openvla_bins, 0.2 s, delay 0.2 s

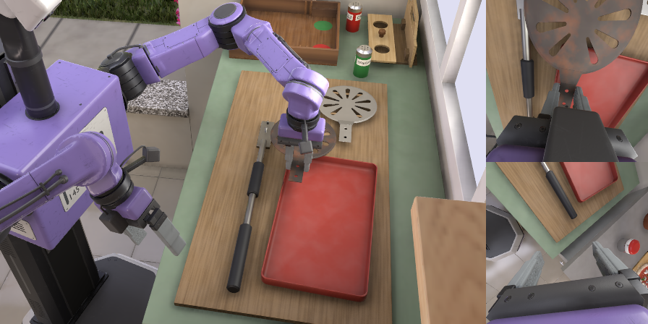R -152 137 972, 43 69 59, 76 8 -65, 94. L 125 2 1249, 0 70 71, 98 13 -13, 30. Camera 969, -1 -71 -71

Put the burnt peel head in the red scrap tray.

128 128 128 128 128 128 255 139 159 104 128 128 128 0
